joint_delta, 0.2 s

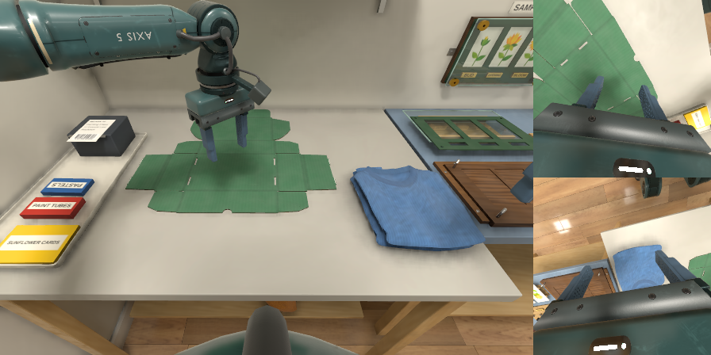R joints 6 114 14 120 120 -95 33, 316 -364 231, 0 0 -100, 0 100 0, 110. L joints 110 20 -105 78 -70 87 -82, 519 80 150, -1 0 -100, -67 74 0, 63. Torso joints 279. Base. Head 0 42. Camera 113 0 434, 74 0 -67, 0 -100 0

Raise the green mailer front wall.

R499499499502498501501500 L470499460496486446656487 T501 B500500500
